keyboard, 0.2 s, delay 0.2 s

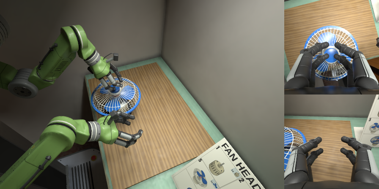R -37 520 273, 73 57 37, 45 0 -89, 50, tips 18 -33 147, 18 33 146, -18 33 147, -18 -33 147. L -118 490 475, 44 90 4, 8 0 -100, 13, tips 18 15 146, 18 -15 147, -18 -14 147, -18 14 146. Base. Camera 1505, -1 76 64, 100 1 0

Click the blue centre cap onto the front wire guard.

L> f4 w1
